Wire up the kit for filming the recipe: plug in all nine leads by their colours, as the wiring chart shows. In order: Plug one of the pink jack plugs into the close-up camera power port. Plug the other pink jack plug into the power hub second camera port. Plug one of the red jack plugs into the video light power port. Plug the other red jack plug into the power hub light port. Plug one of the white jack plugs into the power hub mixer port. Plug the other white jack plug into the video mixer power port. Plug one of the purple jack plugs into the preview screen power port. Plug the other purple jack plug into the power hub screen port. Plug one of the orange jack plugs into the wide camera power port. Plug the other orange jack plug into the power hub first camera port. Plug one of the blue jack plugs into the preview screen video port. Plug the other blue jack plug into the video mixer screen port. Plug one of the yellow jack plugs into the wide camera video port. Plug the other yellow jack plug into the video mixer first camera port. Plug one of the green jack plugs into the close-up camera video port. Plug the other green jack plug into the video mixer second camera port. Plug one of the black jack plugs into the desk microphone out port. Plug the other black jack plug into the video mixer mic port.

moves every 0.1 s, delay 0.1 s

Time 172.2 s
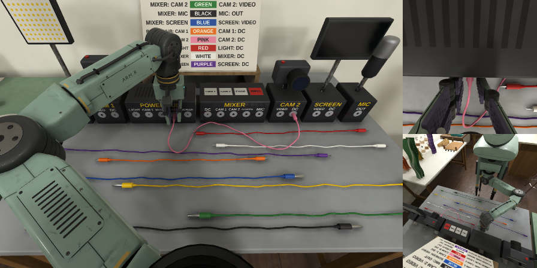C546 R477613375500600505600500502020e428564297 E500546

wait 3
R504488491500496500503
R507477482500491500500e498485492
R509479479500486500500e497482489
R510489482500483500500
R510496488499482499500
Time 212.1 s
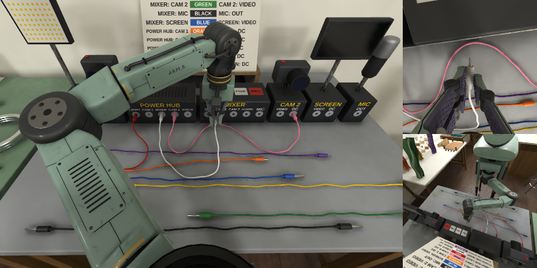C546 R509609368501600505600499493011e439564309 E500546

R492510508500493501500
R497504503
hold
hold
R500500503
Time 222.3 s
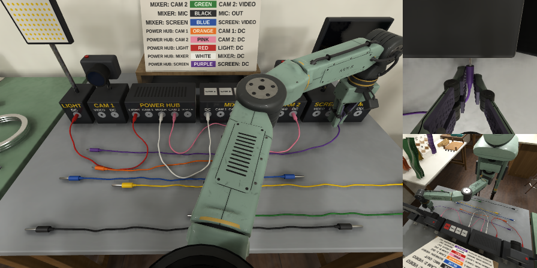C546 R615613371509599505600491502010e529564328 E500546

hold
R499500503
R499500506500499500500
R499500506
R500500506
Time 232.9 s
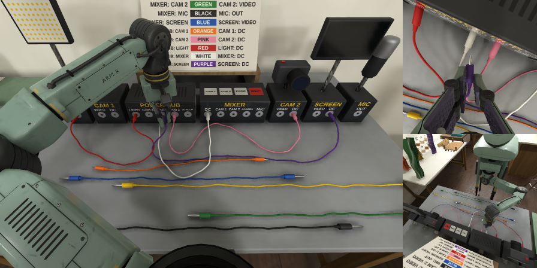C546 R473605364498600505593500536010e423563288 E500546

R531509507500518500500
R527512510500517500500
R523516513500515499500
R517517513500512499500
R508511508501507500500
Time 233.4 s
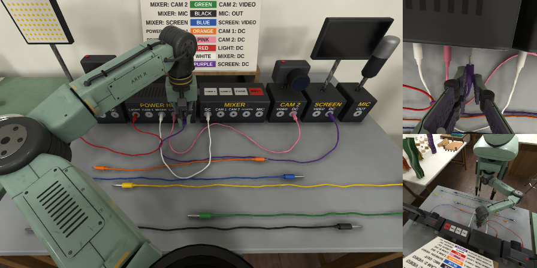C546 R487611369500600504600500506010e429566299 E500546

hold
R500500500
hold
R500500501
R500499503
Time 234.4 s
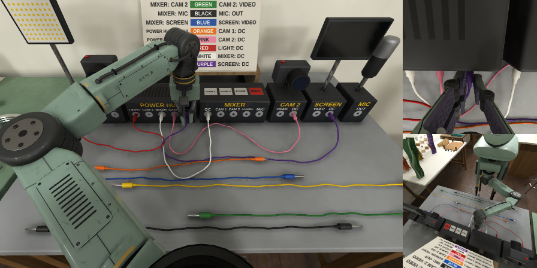C546 R488613374500600504600500501010e432567303 E500546

R500500511
hold
hold
R500500502
R500500499
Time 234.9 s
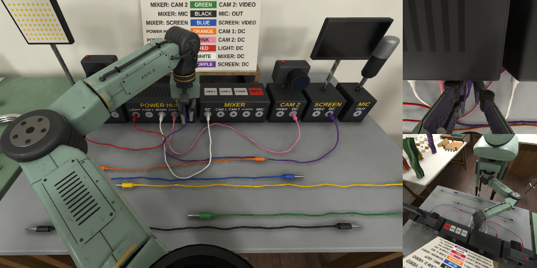C546 R488613376500600503600500501010e433568305 E500546

R500500499
hold
hold
R500500499500500500510
hold
hold
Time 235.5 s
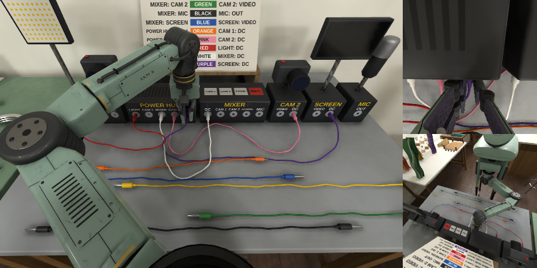C546 R488613376500600505600500502013e432568303 E500546

hold
hold
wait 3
R501496499500500500513
R500491498500500500526
R499489496500499500500
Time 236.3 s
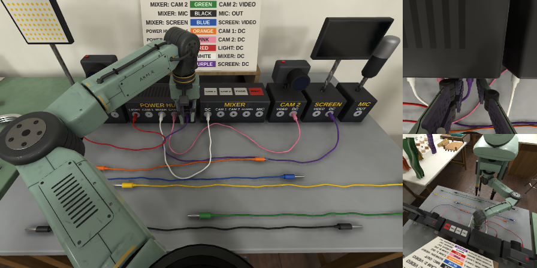C546 R488613375500600505600500502020e432568303 E500546

R497489493500497500530
R491488484500491500500e491489486
R484488475500485500500
R477491473500481500500
R473495476500480500500
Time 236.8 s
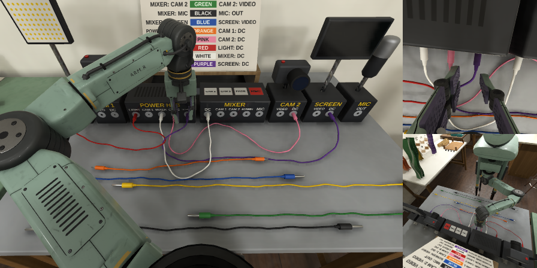C546 R484606369499600505599500514036e428563298 E500546

R469498479499481500500
R468499481499481500500
R466500481500480500500e485497469
R467500482500481500500e487497470
R467500482499481500500e488498470
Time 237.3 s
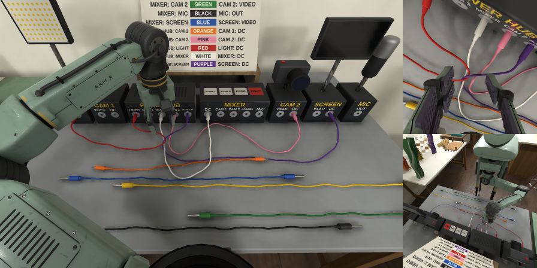C546 R468605357498600505587500549050e419563282 E500546

R466500481499481500500
R467500481499481500500
R467500481500481500500e492497469
R467500482500481500500e496485468
R465500482500481500500e498482467
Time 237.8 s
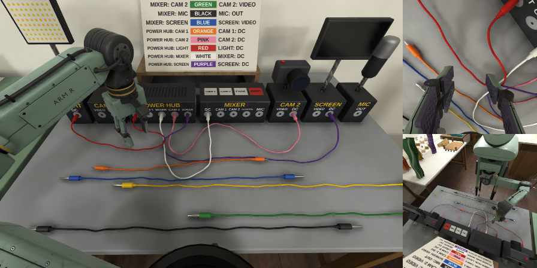C546 R451605347497600504565499576050e414562266 E500546

R466500482500481500500e498489471
R467501481499481500500
R468500482499481501500
R469501483500480501500
R472502484500480500500
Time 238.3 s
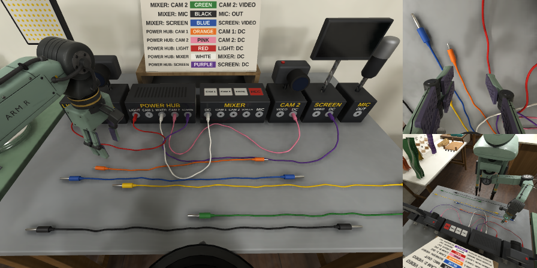C546 R433606338496600502535500594050e412558251 E500546

R477502486500482500500e501497483
R486502491500489500500
hold
hold
hold
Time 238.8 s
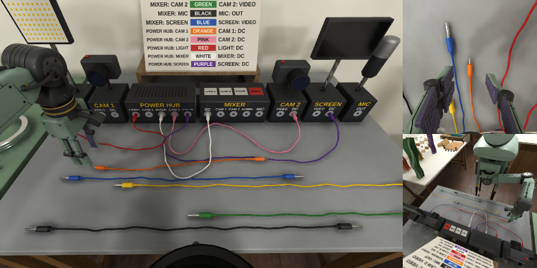C546 R423606332496600501511499599050e412557243 E500546

R504508500500500500488
R507516499500499500476
R508520499
R508520500500499501476
R506520500
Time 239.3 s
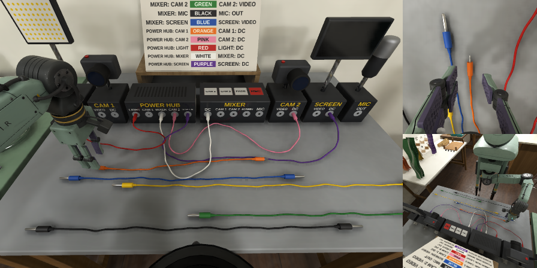C546 R426612332495600501510500599035e412560243 E500546

R504520500500499500500e499505501
R501520500e499506500
R500517499
R500511500
R500503500
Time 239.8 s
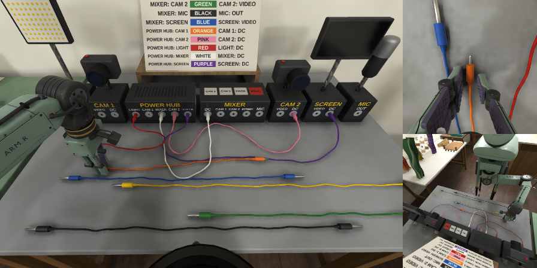C546 R427622332495600501509500600022e411564243 E500546

hold
R500500500500500500477
R500500500
hold
hold
hold
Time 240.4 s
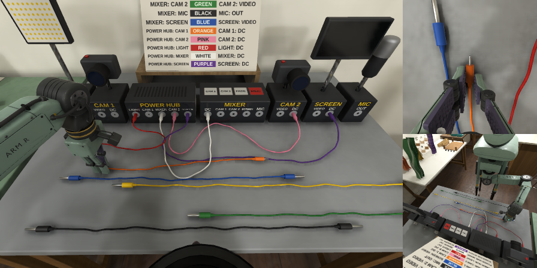C546 R427623332495600501509500600011e411564243 E500546

hold
hold
hold
hold
hold
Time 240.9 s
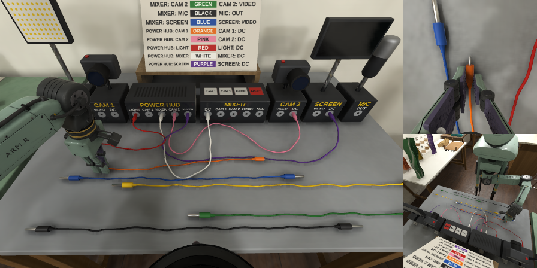C546 R427623332495600501509500600010e411564243 E500546

R500485500498505500500
R500469502497510500500
R500461509497513501500
R499465516496514501500e505481523
R499475520496515501500e505485527
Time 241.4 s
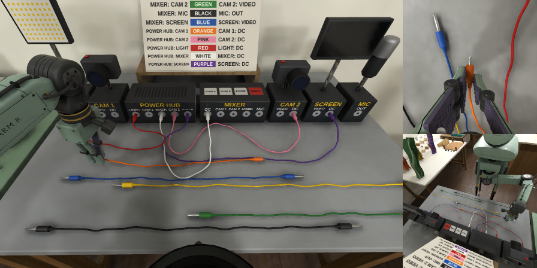C546 R427610334494600498523504597010e412560246 E500546

R499487519496516502500e504492525
R499495517496518502500e504496523
R499499515496518502500
R499500515496518503500
R499500515497518503500
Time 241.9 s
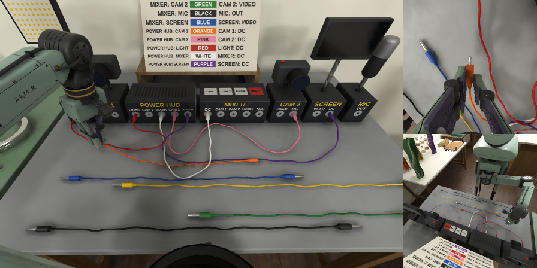C546 R427605343490599492552512585010e414556259 E500546

R499500515497518503500
R499500515497517503500
R499500515497517504500e505497516
R499500515497518504500e505496513
R499499514498518504500e505496513
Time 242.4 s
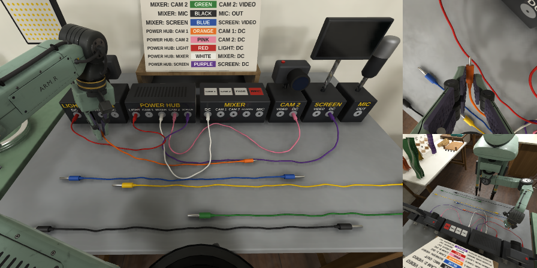C546 R426605351481598491575520563010e416555269 E500546

R499500515498517504500e505497512
R499500515498518504500
R499500515498518504500
R499501515499517505500
R499504516499517505500
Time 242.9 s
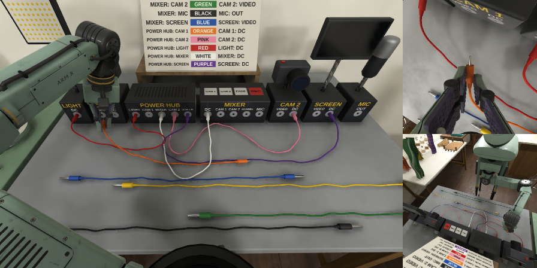C546 R426605359472596495590528534010e419554275 E500546

R499508517499518505500
R499512519499518504500e502503507
R499516518500515504500
R499518516501513503500
R500513510501508502500
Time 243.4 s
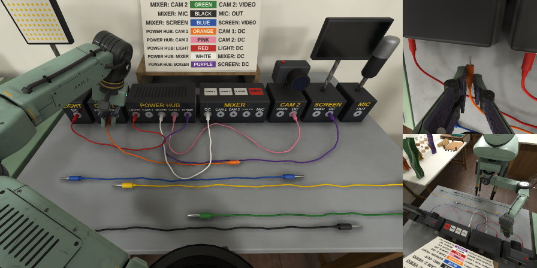C546 R425611369464593503593536506010e420556280 E500546

R500505503500503501500
hold
hold
R499499504
R499499508500499500500
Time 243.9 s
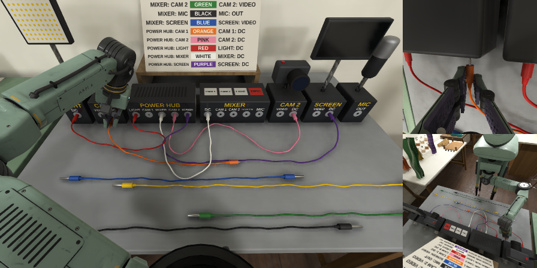C546 R425613370463593505593537501010e420558281 E500546

R500500510
R500500510
R500500512501500500500
R500500514
R500500511
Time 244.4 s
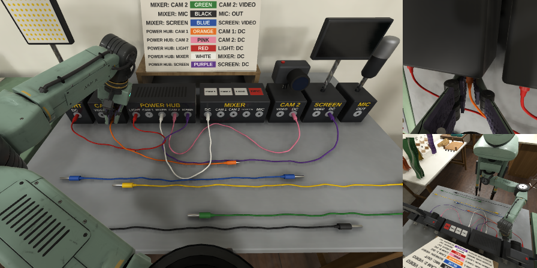C546 R425613375463593503593537502010e422559286 E500546

hold
hold
R500500502
R500500499
Re499496496
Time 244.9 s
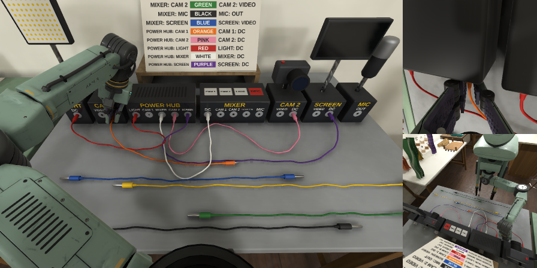C546 R425613376463593504593537502010e422559286 E500546

R501499499
hold
hold
R500499499500500500510
hold
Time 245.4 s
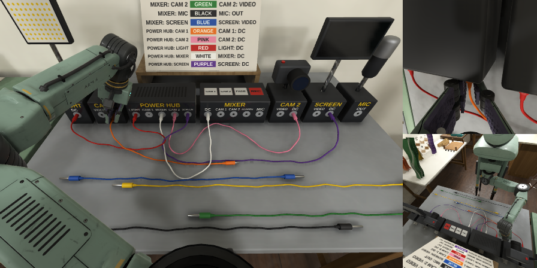C546 R425613376463593505593537502012e423558286 E500546

hold
hold
hold
hold
R504488491500505499500
R509477482500510498500
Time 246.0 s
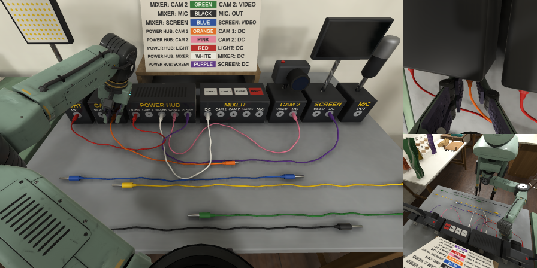C546 R425613375463593505593537502021e422558286 E500546

R518478476500514496503
R526488477499516495500
R533496481499517495500e494498482
R539498484498517496500e496498488
R543499485498518496500e498501495
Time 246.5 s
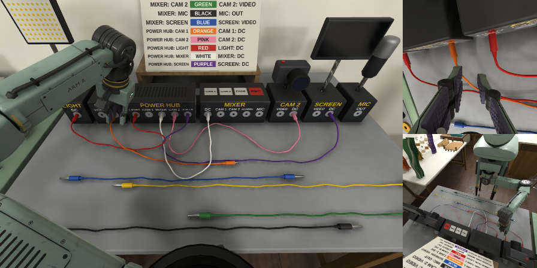C546 R435605365471595513592532479024e418555274 E500546

R547500485498519495500e498504498
R546501486497518495500e500504503
R547501486497517496500e501503506
R549501486497518496500e502503509
R548500486497518496500e503503511
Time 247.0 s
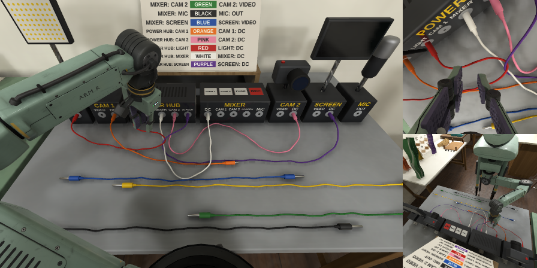C546 R462605356483597518581524446024e418556274 E500546

R547500487497518496500e504503513
R547501486496518496500e506504517
R548500486496518496500e508503520
R547500486496518496500e510502522
R546500487496517497500
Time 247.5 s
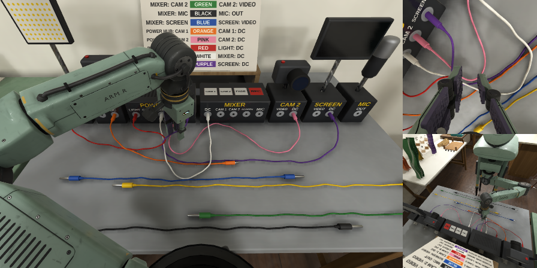C546 R485605349494599516562516423024e420557281 E500546

R546500486496517497500
R547501486496518498500
R545502486495518498500e518500528
R542503487495518498500e519501527
R538505488496518498500e519504525
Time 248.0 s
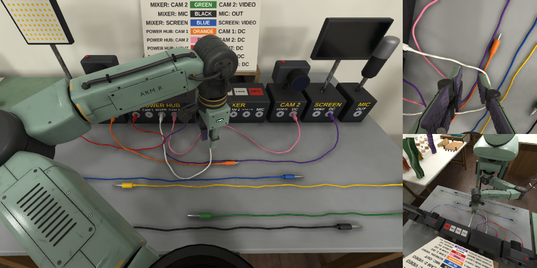C546 R509606342502600509534508406024e429558296 E500546

R533510489495518498500e518508524
R526512491495517499500
R514508495498510499500
hold
R500500499500500500500
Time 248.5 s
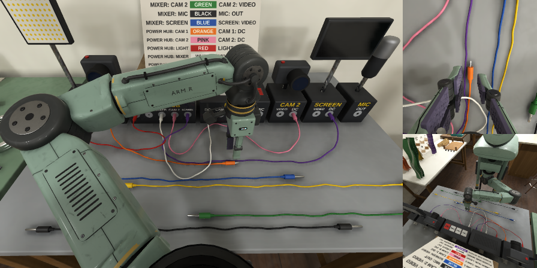C546 R524610336505600501506500400024e437561306 E500546

hold
R499502500
R492510499
R486518497
R488521497
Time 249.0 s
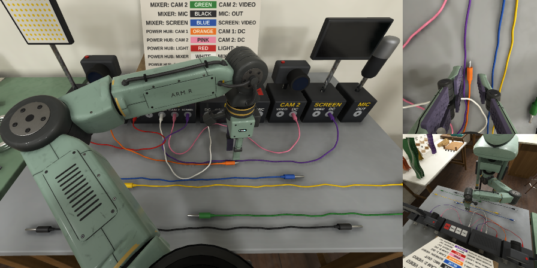C546 R522613336505600500506500400024e434564305 E500546

R493520498
R497519500e496506497
R499517500e498505499
R500510500
hold
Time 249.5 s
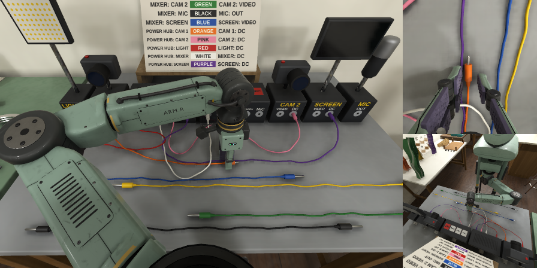C546 R520622335505600500506500400024e432567303 E500546

R500503500499500500476
hold
hold
hold
hold
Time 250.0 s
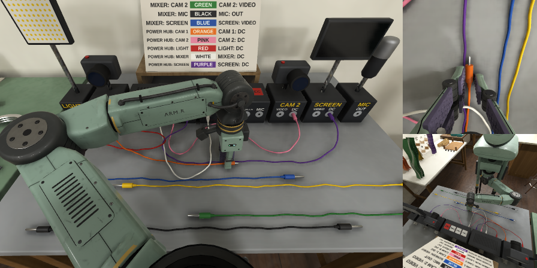C546 R519623336505600501506500400011e432568304 E500546

hold
hold
hold
hold
hold
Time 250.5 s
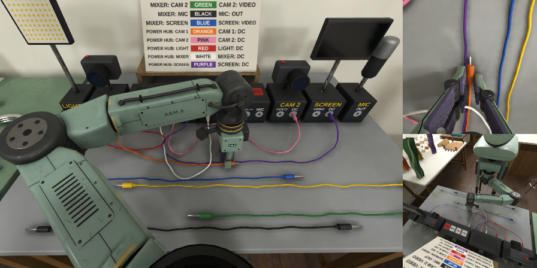C546 R519623336505600501506500400010e432568304 E500546

R498486494500498499500
R495471489500497499500
R487464486500494500500
R479466483499492501500e486482476
R468473479499489500500e480486464
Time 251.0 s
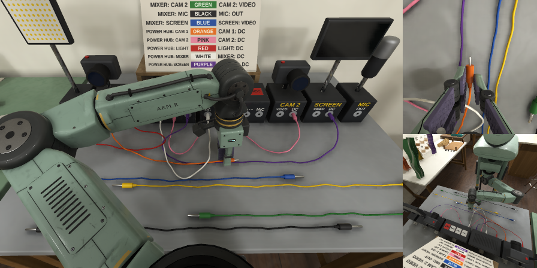C546 R517613332505600501511501401010e430564299 E500546

R460479478499487500500e474494455
R455486483499484500500e475500452
R453492490499482500500e478503452
R454496496499481501500e483503457
R455498500499481501500e486505461
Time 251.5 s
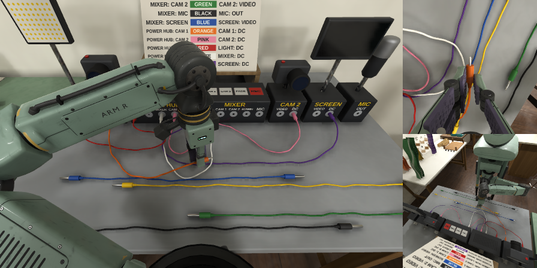C546 R496602323505600502536500407010e417561276 E500546

R457500504500481501500e490504466
R459501508500481501500e493503472
R464502512500482501500e496500480
R467502516500481500500
R472502521500481500500
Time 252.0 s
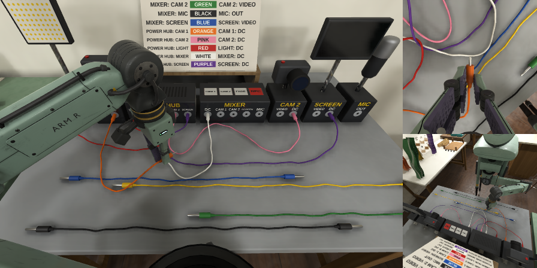C546 R474602326504600503566500425010e412563260 E500546

R475502526500481501500
R480502531500482501500
R483502535501482501500e505492517
R486503537501482501500e507490521
R487502539501481501500
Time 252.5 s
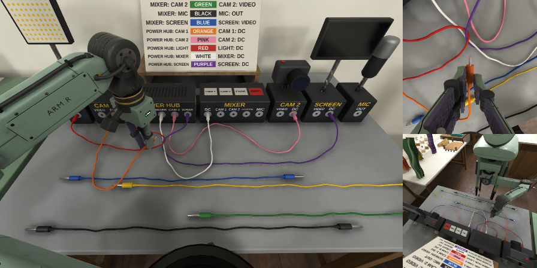C546 R461604340503600503587499451010e413562263 E500546

R489503541501481500500
R489505541501481500500
R491509537501483501500e510498526
R493512535501483501500e510499524
R496516529501485500500e508503521
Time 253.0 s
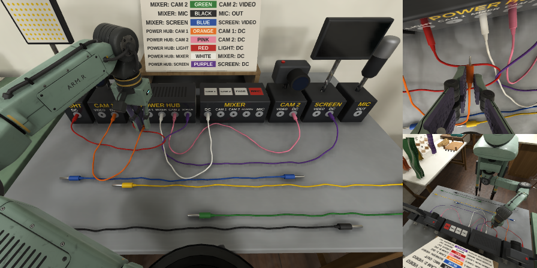C546 R455606361501600504599499484010e418560277 E500546

R499517522501489500500
R500512512501494501500
hold
hold
hold
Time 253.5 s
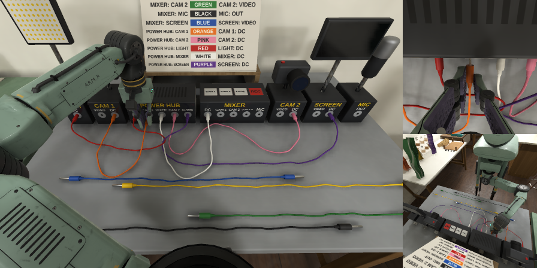C546 R454613371500600505600500501010e421562284 E500546

R500500503500499499500
R500500506
R500500507
R500500506
R500500507
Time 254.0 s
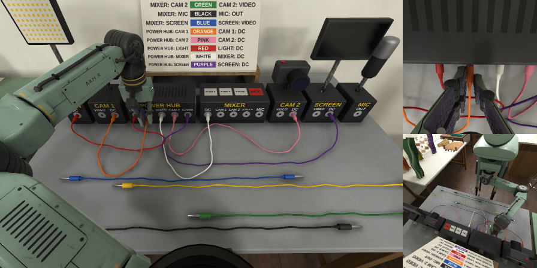C546 R454613372500600505600499502010e421562286 E500546

R500499509
R500500511
R500500512
R500500511
hold
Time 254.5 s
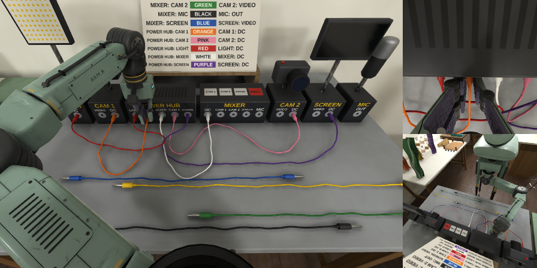C546 R454613376500600503600500501010e423563290 E500546

hold
R500500502
R500500499
hold
R500499499
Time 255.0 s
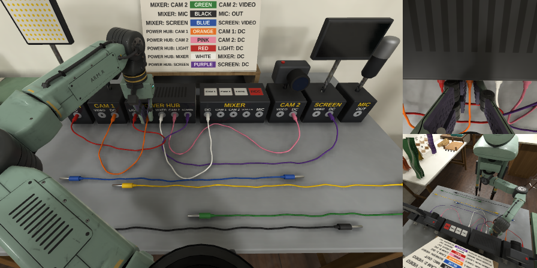C546 R454613376500600505600500502010e423563289 E500546

hold
hold
R500499499500500500510
hold
hold
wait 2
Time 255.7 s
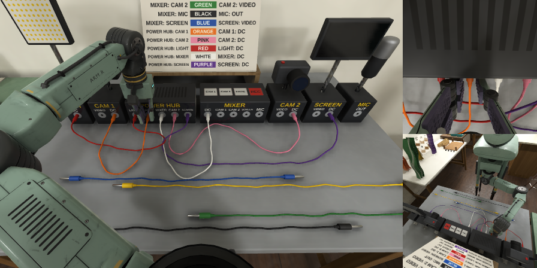C546 R454613376500600505600500502021e423563289 E500546

hold
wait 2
R505489490500505500504e498493493
R511479479500510500500e496487486
R519481474500515500500e495491486
R529489474500518500500e496495490
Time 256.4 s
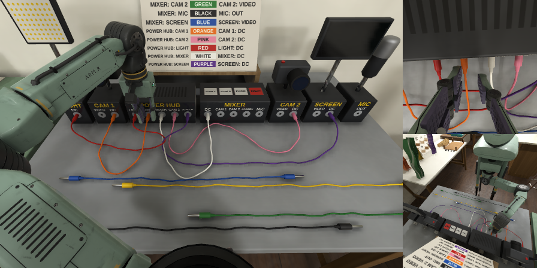C546 R457607370501600505600500492025e422560286 E500546

R539496476499519500500e499498497
R547498476499519500500e503497504
R551499478499518500500e505499509
R552500480500519499500e507501514
R552500481499518499500e509500517
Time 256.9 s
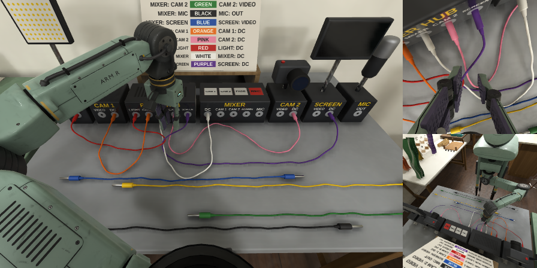C546 R482605357502600505590500456025e423558286 E500546

R552500480499518499500e512498520
R553500480500518500500e514498522
R552500481500518500500e517498524
R552500480499518499500e520497526
R552500480499518499500e522497527
